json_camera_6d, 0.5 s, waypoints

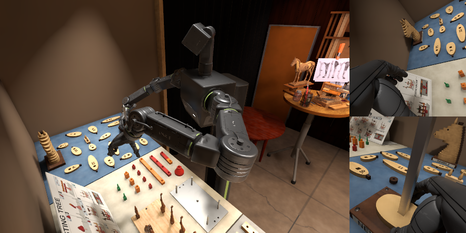R -361 79 1369, 35 93 10, -61 30 -74, 50, tips 14 8 104, 20 70 106, 6 72 106, -8 36 47, -18 35 43. L -187 140 693, 2 86 51, 96 12 -23, 81, tips 13 10 103, 18 -89 104, 3 -90 105, -11 -90 102, -24 -88 86. Base. Camera 789, -2 -86 -51
{"right": {"position": [-0.361, 0.079, 1.369], "rotation": [0.717, -0.195, -0.670, -0.606, 0.302, -0.736], "gripper": 0.050, "thumb": [0.014, 0.008, 0.104], "index": [0.020, 0.070, 0.106], "middle": [0.006, 0.072, 0.106], "ring": [-0.008, 0.036, 0.047], "little": [-0.018, 0.035, 0.043]}, "left": {"position": [-0.187, 0.140, 0.693], "rotation": [0.262, -0.494, 0.829, 0.965, 0.117, -0.235], "gripper": 0.081, "thumb": [0.013, 0.010, 0.103], "index": [0.018, -0.089, 0.104], "middle": [0.003, -0.090, 0.105], "ring": [-0.011, -0.090, 0.102], "little": [-0.024, -0.088, 0.086]}, "base": [0.000, 0.000, 0.000]}

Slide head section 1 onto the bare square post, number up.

{"right": {"position": [-0.361, 0.080, 1.369], "rotation": [0.718, -0.193, -0.669, -0.605, 0.301, -0.737], "gripper": 0.069, "thumb": [0.012, -0.004, 0.104], "index": [0.020, 0.078, 0.106], "middle": [0.006, 0.078, 0.106], "ring": [-0.008, 0.034, 0.052], "little": [-0.018, 0.033, 0.047]}, "left": {"position": [-0.188, 0.140, 0.693], "rotation": [0.262, -0.495, 0.829, 0.965, 0.117, -0.235], "gripper": 0.081, "thumb": [0.013, 0.010, 0.103], "index": [0.018, -0.089, 0.104], "middle": [0.003, -0.090, 0.105], "ring": [-0.011, -0.090, 0.102], "little": [-0.024, -0.088, 0.086]}, "base": [0.000, 0.000, -0.001]}
